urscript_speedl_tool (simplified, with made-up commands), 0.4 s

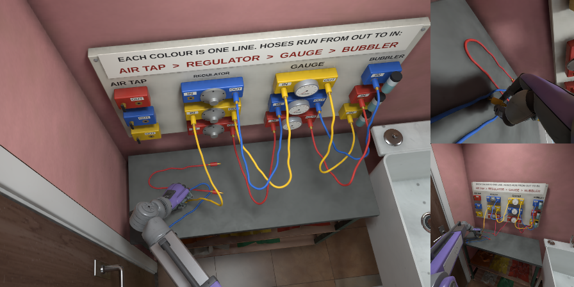R -102 1243 322, 43 90 -10, 23 0 97, 0, tips 18 40 121, 16 63 122, 7 32 71, -8 28 64, -17 31 56. Base. Camera 1277, 0 92 40, 100 0 0

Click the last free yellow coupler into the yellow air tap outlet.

speedl(in_tool([-0.007, 0.004, -0.025, 0.04, 0.20, 0.14]), a=5)
rq_move(254)
set_thumb([0.000, 0.000, 0.000])
set_index([0.000, 0.000, 0.000])
set_middle([0.000, 0.000, 0.000])
set_ring([0.000, 0.000, 0.000])
set_little([0.000, 0.000, 0.000])
set_base([0.000, 0.000, 0.000])
